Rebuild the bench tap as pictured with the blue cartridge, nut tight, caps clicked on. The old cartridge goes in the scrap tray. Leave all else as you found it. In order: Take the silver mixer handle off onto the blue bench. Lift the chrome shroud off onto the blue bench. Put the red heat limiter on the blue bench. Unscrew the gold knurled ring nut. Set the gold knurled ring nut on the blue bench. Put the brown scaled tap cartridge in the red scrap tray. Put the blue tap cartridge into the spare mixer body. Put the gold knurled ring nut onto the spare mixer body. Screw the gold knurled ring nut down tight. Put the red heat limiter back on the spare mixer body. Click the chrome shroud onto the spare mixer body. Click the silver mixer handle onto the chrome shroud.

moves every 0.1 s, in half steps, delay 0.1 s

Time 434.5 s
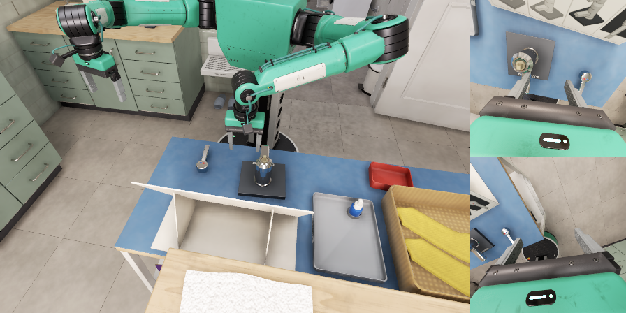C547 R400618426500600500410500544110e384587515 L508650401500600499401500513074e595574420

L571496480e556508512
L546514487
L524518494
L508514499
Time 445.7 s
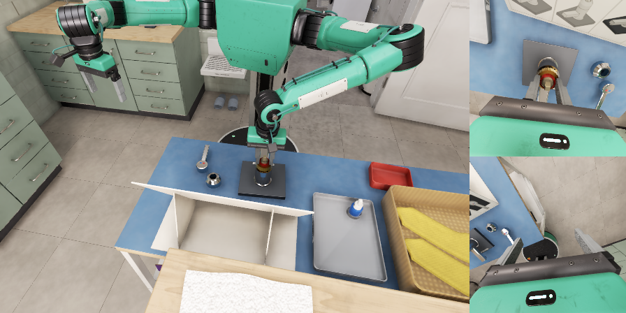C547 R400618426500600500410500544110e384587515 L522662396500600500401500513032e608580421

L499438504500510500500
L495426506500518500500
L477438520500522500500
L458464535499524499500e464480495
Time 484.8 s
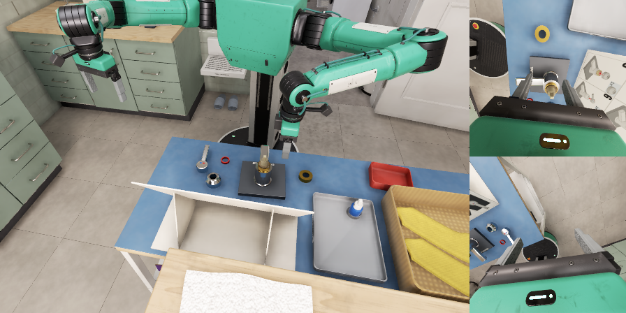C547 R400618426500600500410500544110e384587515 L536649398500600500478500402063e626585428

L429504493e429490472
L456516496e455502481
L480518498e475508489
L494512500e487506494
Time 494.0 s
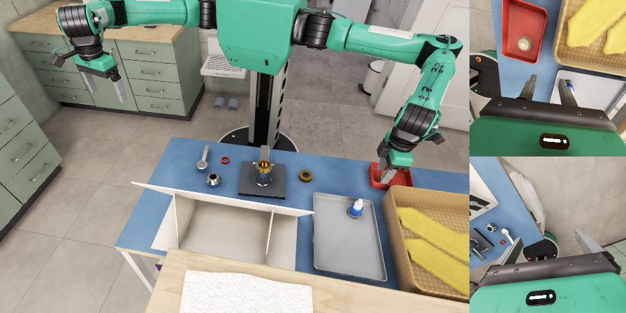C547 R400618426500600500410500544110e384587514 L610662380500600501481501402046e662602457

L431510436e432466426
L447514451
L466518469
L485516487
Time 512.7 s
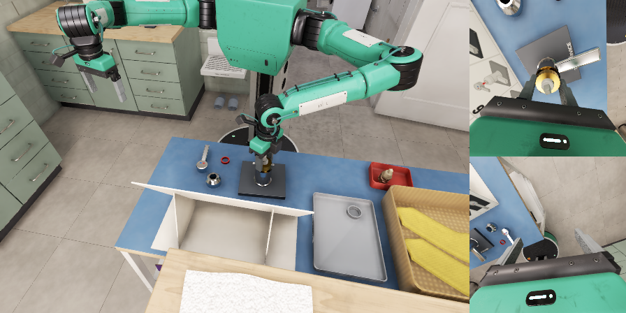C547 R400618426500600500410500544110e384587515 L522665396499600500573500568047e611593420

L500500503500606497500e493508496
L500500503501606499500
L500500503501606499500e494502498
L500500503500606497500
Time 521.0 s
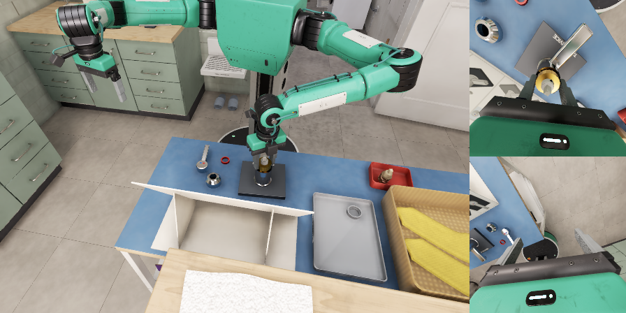C547 R400618426500600500410500544110e384587515 L522666396500600500596500527047e611594420

L500498503501606499500e494504498
L500498503500608500500
L500498503500606500500
L500498503500592500500e494504498
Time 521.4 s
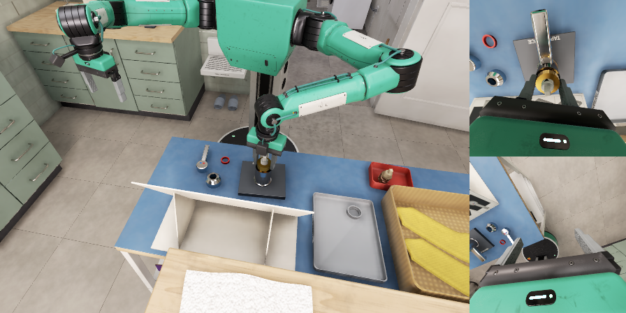C547 R400618426500600500410500544110e384587515 L522666396499600500586501449047e611595420

L500498503500574500500
L500498503499542499500
hold
L500498503500502500500
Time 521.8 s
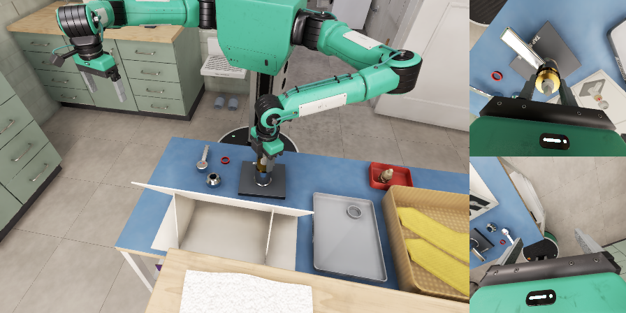C547 R400618426500600500410500544110e384587515 L522666396499600500549500413047e612596420

hold
hold
L500498503500500500515
hold
hold
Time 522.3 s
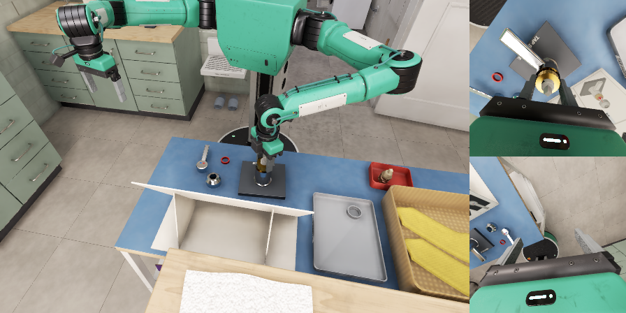C547 R400618426500600500410500544110e384587515 L522666396499600500548500412048e612596420

hold
L500498500500496500500
L500498500500484500500
L500498503500466500500
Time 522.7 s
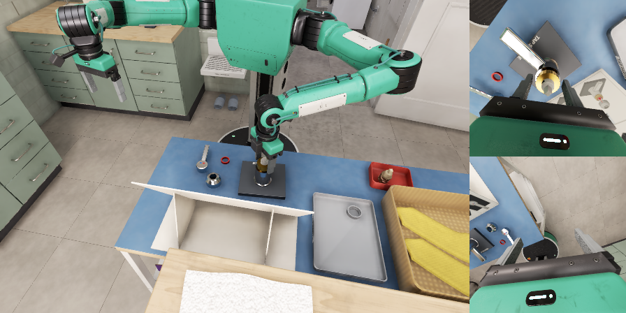C547 R400618426500600500410500544110e384587515 L522666396499600500550500413062e612596420

L500498503499436499500e491494498
L501498501499408499500
L500496503499396501500
L500498503499392501500e496498499
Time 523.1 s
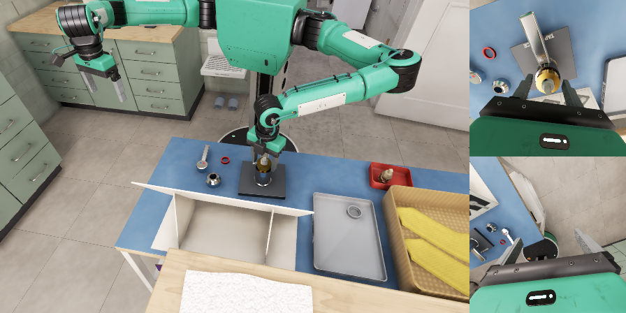C547 R400618426500600500410500544110e384587515 L522666396500600500587500450062e611595420

L501498501500392500500
L501498501500392500500e491494498
L501498501499392501500
L499498501499392501500e491496498
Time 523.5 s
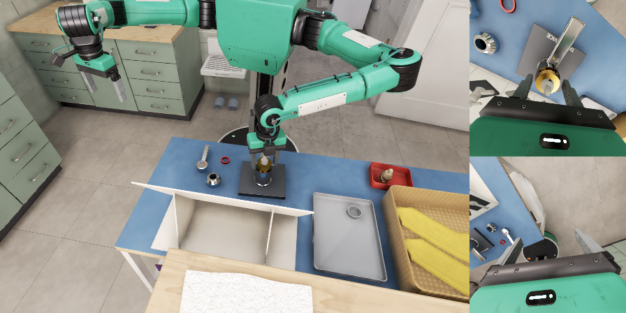C547 R400618426500600500410500544110e384587515 L522666396500600500596500528062e611594420

L500498503500394500500
L500498503500394500500e491496498
L501498501500392500500
L501498501499392501500e493492499
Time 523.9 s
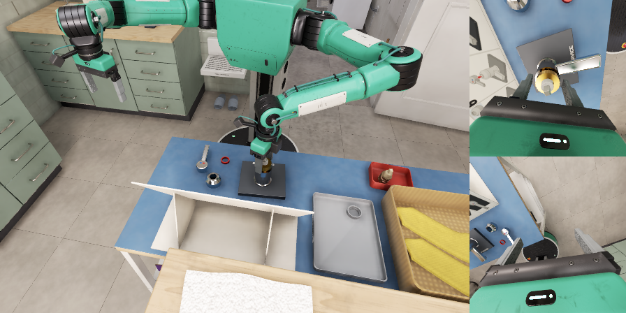C547 R400618426500600500410500544110e384587515 L522666396500600500547500588062e611593420

L501498501500392500500
L500496503500394500500
L500498503500392500500e491496498
L500498503499392501500
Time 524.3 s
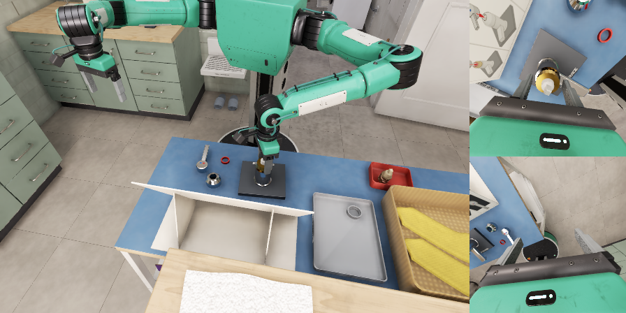C547 R400618426500600500410500544110e384587515 L522666396500600500470500595062e611592420

L499498501497394500500
L501498501500394500500e491498498
L501498501500394500500
L501498501499392501500e493492499
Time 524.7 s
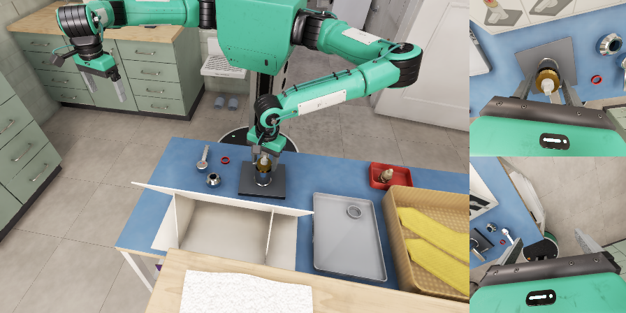C547 R400618426500600500410500544110e384587515 L522665396500600500411500545062e610591420

L500498503499392501500
L500498503499392501500
L500498503500394500500e493492499
L501498501500394500500
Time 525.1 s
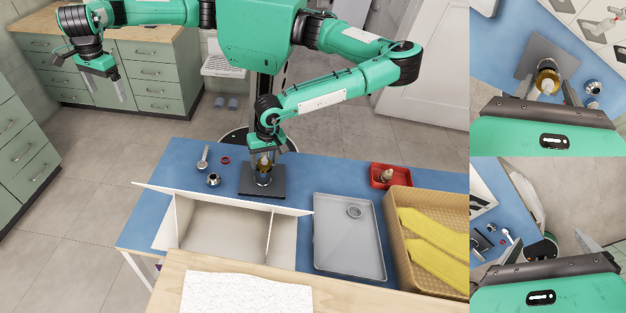C547 R400618426500600500410500544110e384587515 L522666397500600500405500467062e610590420

L500496500499392501500
L500498503499394501500e493494499
L500498503499408501500
L500498503500428500500
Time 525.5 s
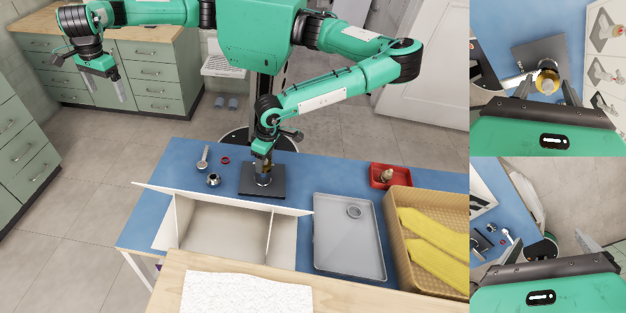C547 R400618426500600500410500544110e384587515 L522666396500600500455500410062e610588420

L501498501500458500500
hold
hold
hold
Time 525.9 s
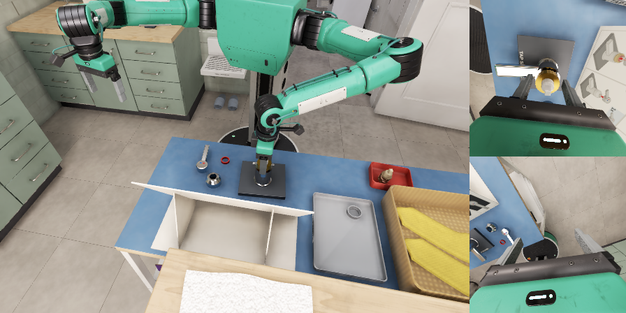C547 R400618426500600500410500544110e384587515 L522666396500600500480500402062e610588420

L500498503500500500471
hold
hold
hold
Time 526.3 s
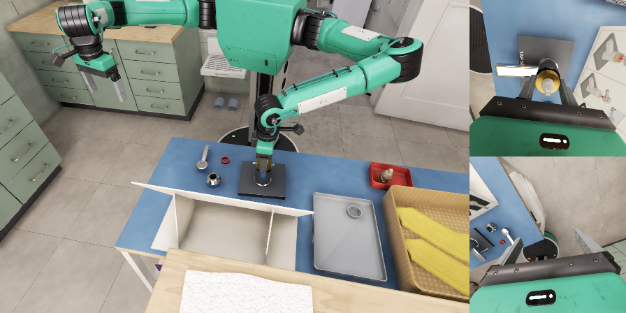C547 R400618426500600500410500544110e384587515 L522665396500600500480500402048e610588420

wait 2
L500500503500516500500
L500500503500536500500e494502498
L500500503500566500500
L500500503500592500500e494504498
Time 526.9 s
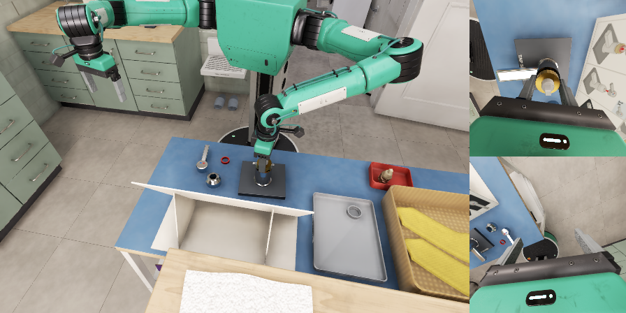C547 R400618426500600500410500544110e384587515 L522665396500600500462500407048e610588420

L500500503500604500500
L500500503501608499500
L500500503501608499500e497508497
L500500503501608499500
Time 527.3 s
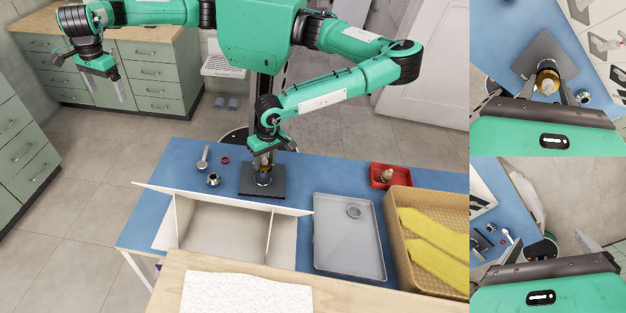C547 R400618426500600500410500544110e384587515 L522666396500600500408500460048e610589420

L500500503501606499500
L500500503501606499500e493508496
L500500503501608499500
L500500503500608497500
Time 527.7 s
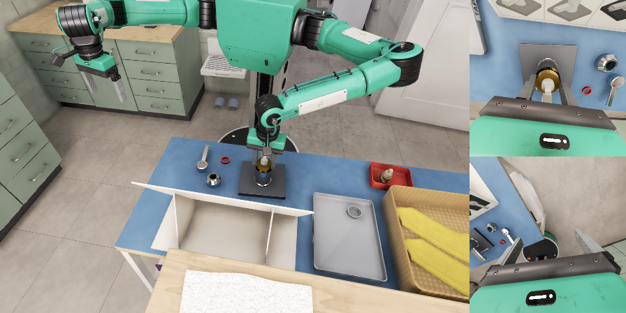C547 R400618426500600500410500544110e384587515 L522666396499600500407499537048e610590420

L500500503500608497500e494504498
L500500503500608497500
L500500503500608497500
L500500503500608500500e497510497
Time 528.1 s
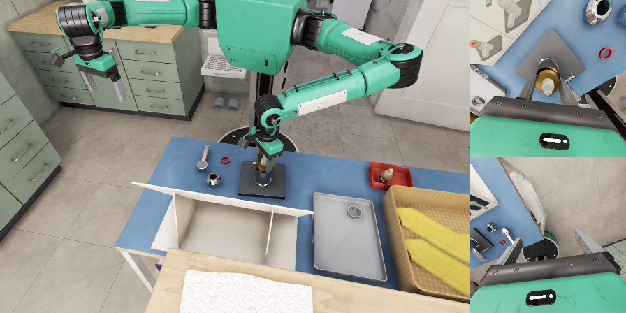C547 R400618426500600500410500544110e384587515 L522666396500600500462500593048e610592420

L500500503500606500500
L500500503500606500500e494506498
L500500503500608500500
L500500503501608499500
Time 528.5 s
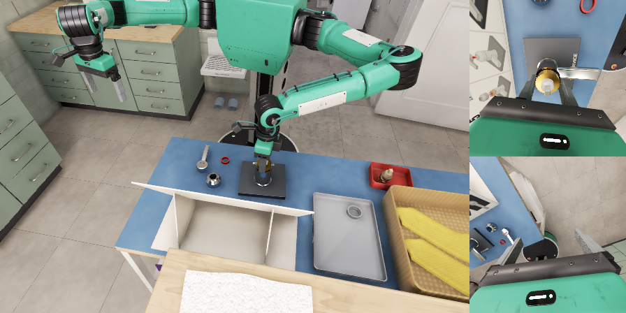C547 R400618426500600500410500544110e384587515 L522666396500600500540500592048e611593420

L500500503501608499500e494504498
L500500503501608499500
L500500503501608499500
L500500503501606499500e494504498
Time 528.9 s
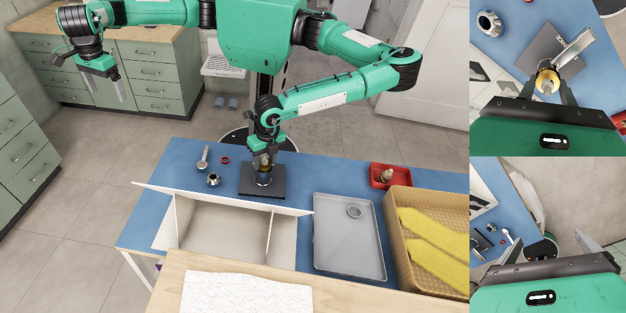C547 R400618426500600500410500544110e384587515 L522666396500600500593500536048e611594420

L500500503501606499500
L500500503501608499500
L500500503501608499500e494504498
L500500503501606499500
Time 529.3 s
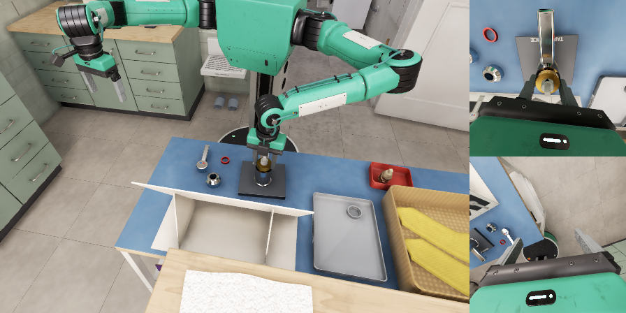C547 R400618426500600500410500544110e384587515 L522666396499600500591501458048e611595420

L500500503500592497500
L500498503499572499500
L500498503500542500500
L500498503500516500500
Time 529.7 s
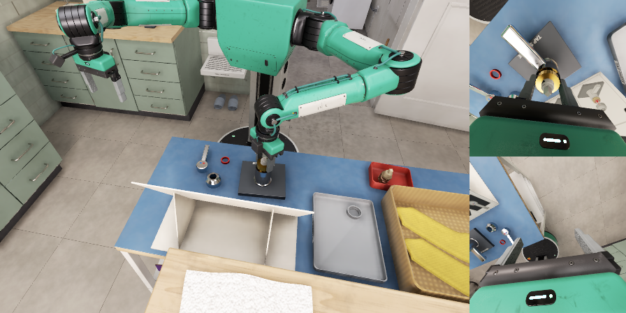C547 R400618426500600500410500544110e384587515 L522666396500600500550500414048e611596420

hold
hold
L500498503500500500515
hold
hold
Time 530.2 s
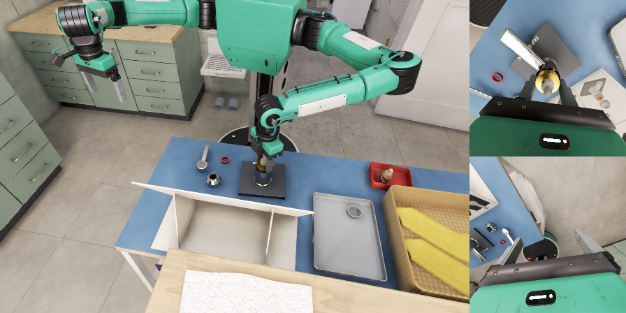C547 R400618426500600500410500544110e384587515 L522666396500600500548500412055e612596420

hold
L500498500500490500500
L500498500500476500500e491494498
L500498503500450500500
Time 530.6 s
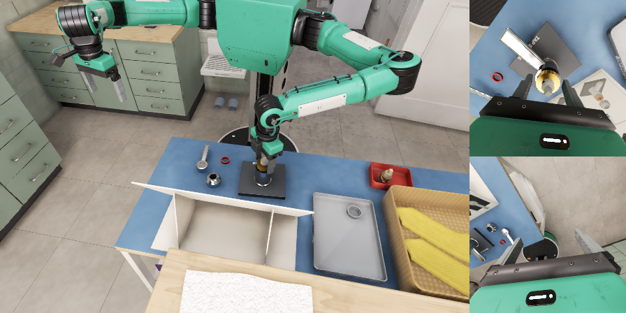C547 R400618426500600500410500544110e384587515 L522666396500600500550500413063e611596420

L500498503497418500500
L500500503497398500500e496496499
L501498501500392500500
L501498501500390500500
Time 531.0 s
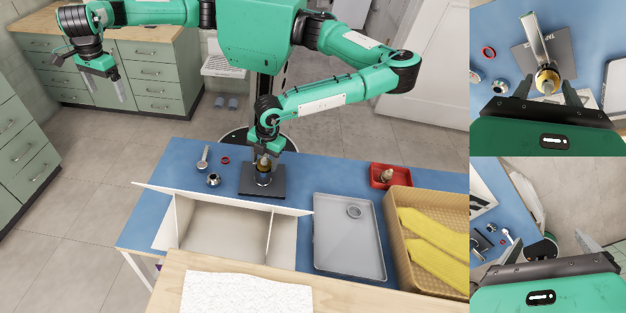C547 R400618426500600500410500544110e384587515 L522666396500600500587500451063e611595420

L500498503499390501500e496496499
L500498503499390501500
L500498503500390500500
L501498501500390500500e491496498
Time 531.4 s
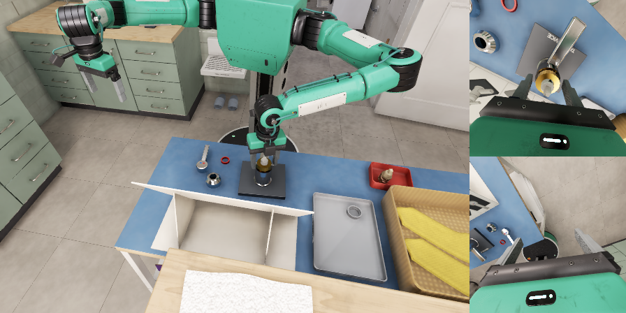C547 R400618426500600500410500544110e384586515 L522666397500600500595500530063e611594420

L500498500499392501500
L499496501497392500500e491496498
L500498503500390500500
L501498501500390500500e491496498
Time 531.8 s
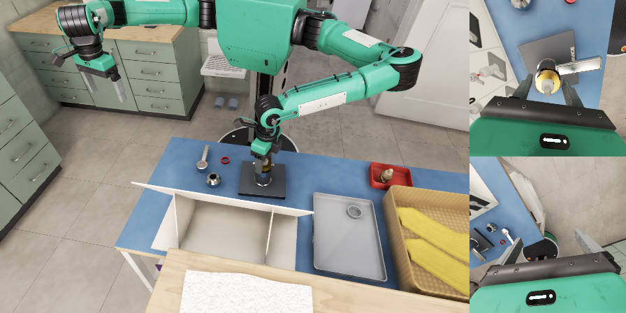C547 R400618426500600500410500544110e384587515 L522666396500600500544500590063e611593420

L503500503500390500500
L500498503499392501500e493492499
L500498503499390501500
L501496501500390500500e491496498
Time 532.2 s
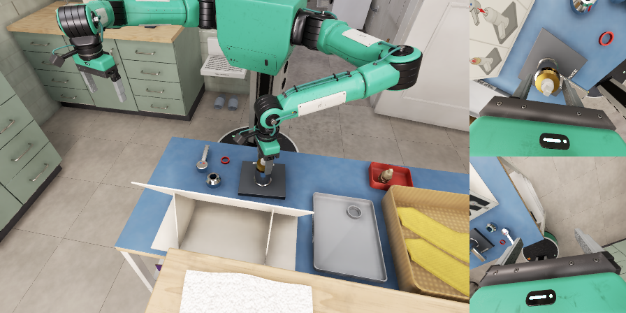C547 R400618426500600500410500544110e384587515 L522666396500600500465500594063e611592420

L501498501500390500500
L500498503499390501500e493492499
L500498503499392501500
L499496501499390501500
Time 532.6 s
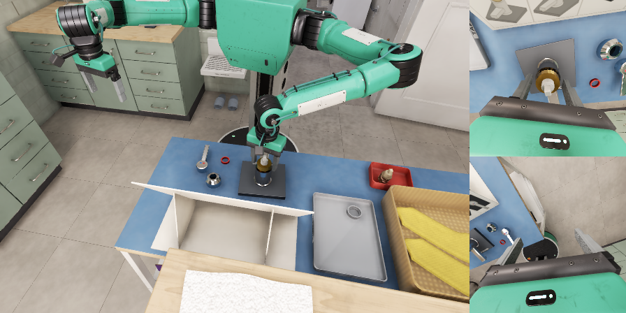C547 R400618426500600500410500544110e384587515 L522666396500600500408500539063e610591420

L501498501500390500500e491496498
L501500501500390500500
L501498501499392501500e493492499
L500498503499392501500
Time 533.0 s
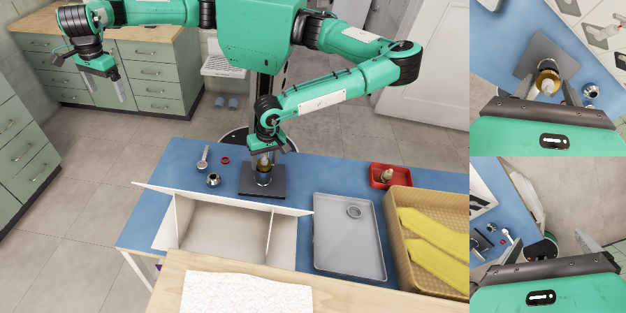C547 R400618426500600500410500544110e384586515 L522666396500600500409500459063e610590420

L500496503499390501500e494488500
L500500503500398500500
L500498503500414500500
L501498501500442500500
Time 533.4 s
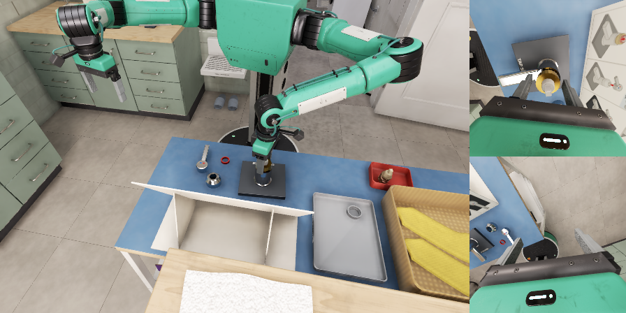C547 R400618426500600500410500544110e384587515 L522666396500600500465500406063e609587420

L501498501497472500500
hold
L500498503500500500500
hold
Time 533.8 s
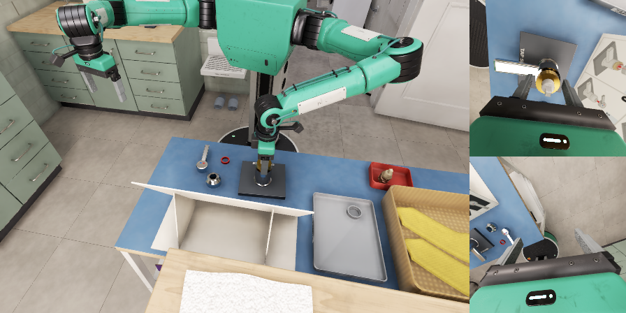C547 R400618426500600500410500544110e384587515 L522666396500600500491499400063e609587420

hold
L501498501500500500471
hold
hold
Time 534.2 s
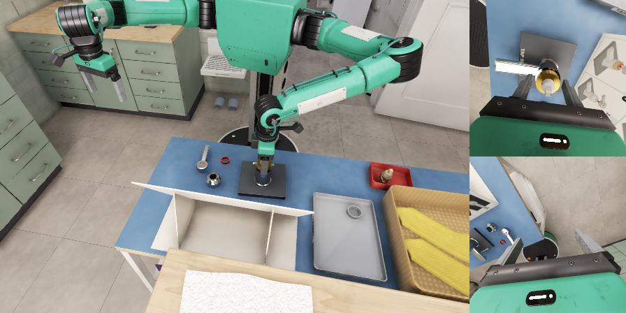C547 R400618426500600500410500544110e384587515 L522666396500600500491500400060e609587420

hold
hold
hold
L499498501500516500500
L499498501500536500500
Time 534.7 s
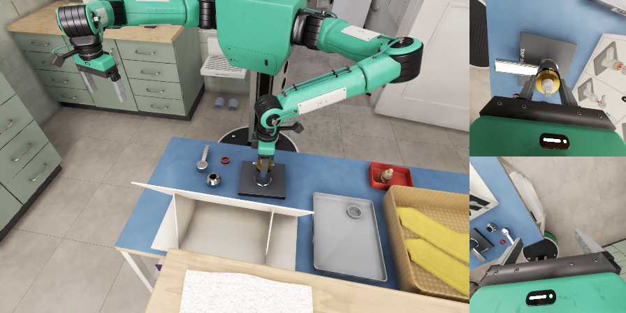C547 R400618426500600500410500544110e384587515 L522666396500600500490500401047e609587420

L499498501500566500500e494502498
L500498503500592500500
L500498503501602499500
L500498503501604499500e494506498
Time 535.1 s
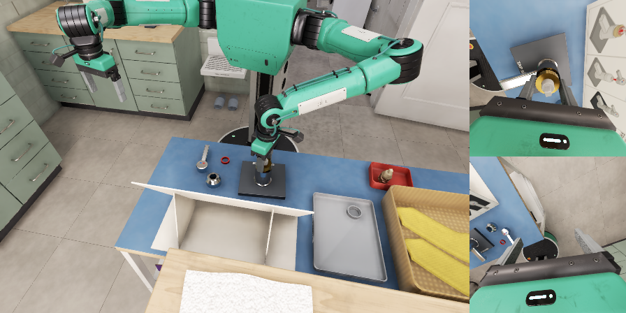C547 R400618426500600500410500544110e384586515 L522666396500600500440500420047e610588420

L500498503501604499500
L500498503501606499500
L500498503501606499500e497508497
L500498503501606499500
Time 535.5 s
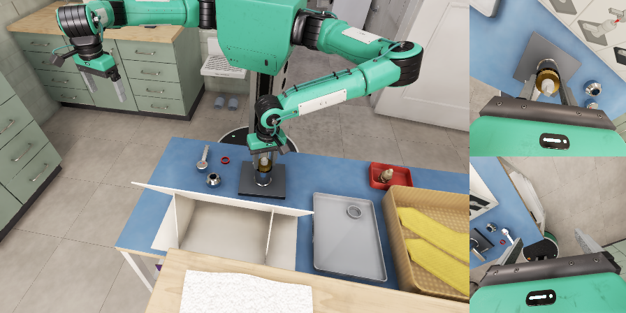C547 R400618426500600500410500544110e384587515 L522666396499600500401499485047e610590420

L500498503501604499500
L500498503500604497500e494504498
L500498503500606497500
L500498503500606497500
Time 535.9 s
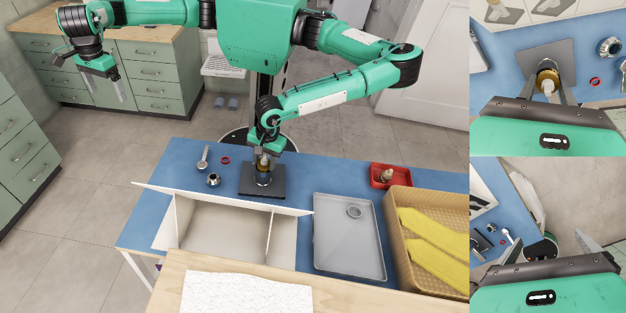C547 R400618426500600500410500544110e384587515 L522666396499600500419499559047e611591420

L500498503499606499500e494504498
L500498503500604500500
L500498503500592500500
L503498503500576500500
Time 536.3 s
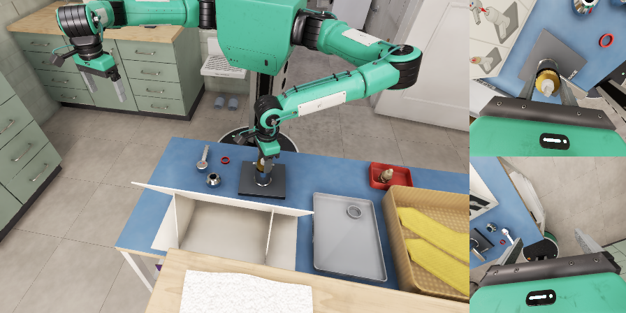C547 R400618426500600500410500544110e384587515 L522666396500600500481500598047e611592420

L501498501500544500500
L501498501500518500500
L500498503499506499500
hold
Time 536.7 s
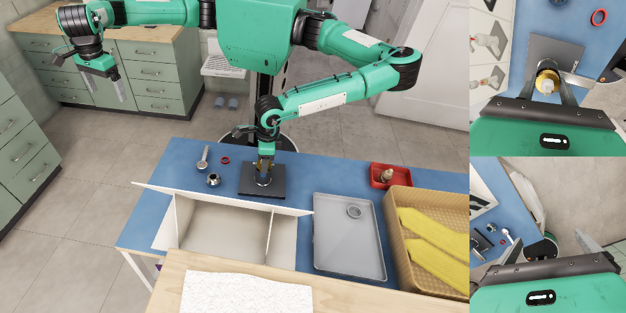C547 R400618426500600500410500544110e384587515 L522666396499600500507500600048e611594420

L500498503500502500515
hold
hold
hold
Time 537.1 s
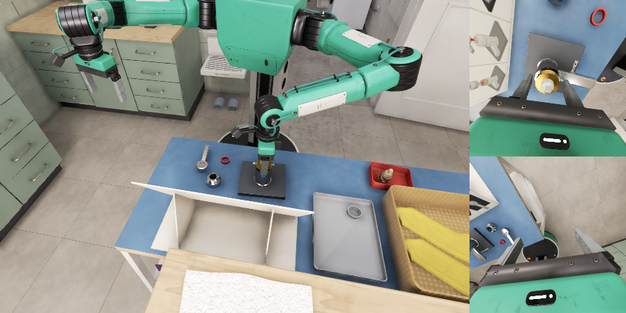C547 R400618426500600500410500544110e384587515 L522666397500600500508500600063e611594420

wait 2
L501480501e494484500
L501458501499496499500e496478502
L499430501499486499500e497474503
L496418504500478500500e496468504
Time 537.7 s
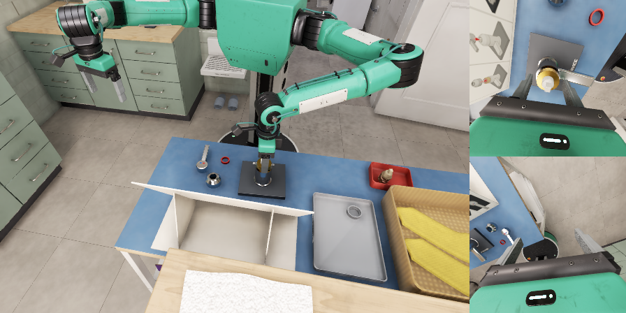C547 R400618426500600500410500544110e384587515 L522662396500600500507500600063e611591420

L482428514500474500500
L465452528500474500500
L445484544500472500500
L428512557500466500500e437492484
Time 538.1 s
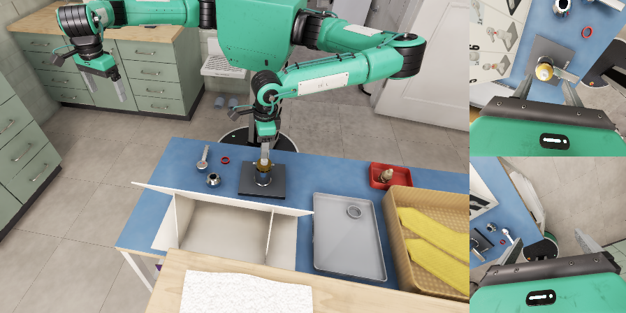C547 R400618426500600500410500544110e384587515 L518648399500600500490500599063e609585421

L424536561499464501500e430498483
L427550561499464501500
L434560556500464500500
L438568552501464501500
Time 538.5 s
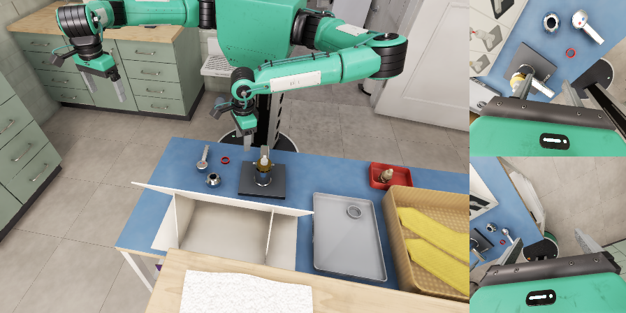C547 R400618426500600500410500544110e384587515 L503655411500600500464500593063e595584417

L445572544500464503500e431528490
L453572538499468501500
L468560527499478501500
L483544517499488501500
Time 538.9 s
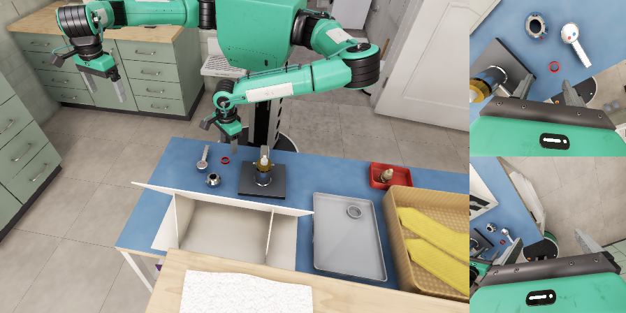C547 R400618426500600500410500544110e384587515 L491670421500600500441500581063e580590415

L495526509
L499514504
L500508503501500501500
L501504501
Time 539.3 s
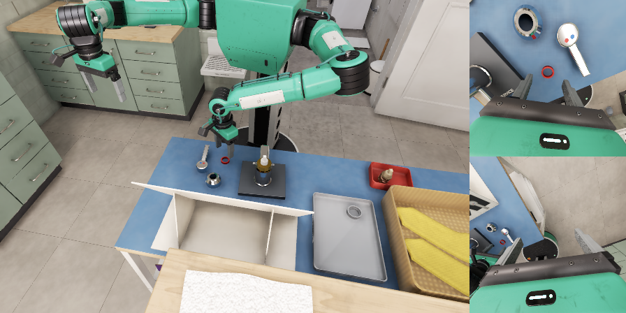C547 R400618426500600500410500544110e384587515 L488677423500600500437500578063e576594415

hold
hold
hold
L501514501500500500491
